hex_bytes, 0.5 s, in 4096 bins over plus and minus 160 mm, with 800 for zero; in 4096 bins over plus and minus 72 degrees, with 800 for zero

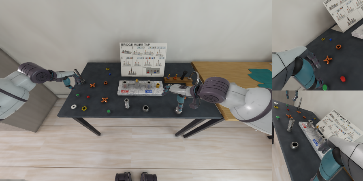R 233 507 317, 0 100 1, -54 -1 84, 119, tips 21 -14 152, 30 130 154, 6 130 154. L -459 514 456, -1 100 1, -11 1 -99, 34, tips 21 -31 153, 33 -85 154, 9 -86 154. Base. Head 1 52. Camera 1409, 0 78 62, 100 0 0

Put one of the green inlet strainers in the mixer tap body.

7FF8038228008008000008008008008008008008008008006FE8BEA1D800800807B23800800800800800800800800800800800800800800
